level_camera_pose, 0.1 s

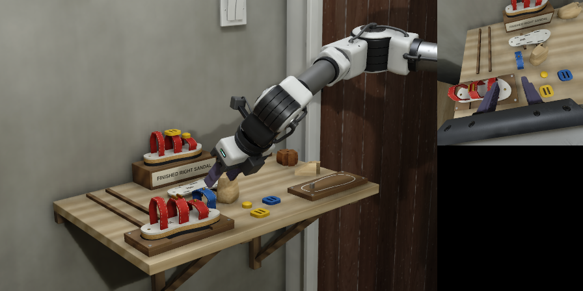R -5 386 1150, -45 72 53, 76 0 65, 47. Base. Camera 1328, -1 27 96, 100 3 0
R499596538455572553576500565047 B500500500

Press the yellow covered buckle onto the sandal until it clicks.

R511602545455574551576500565047
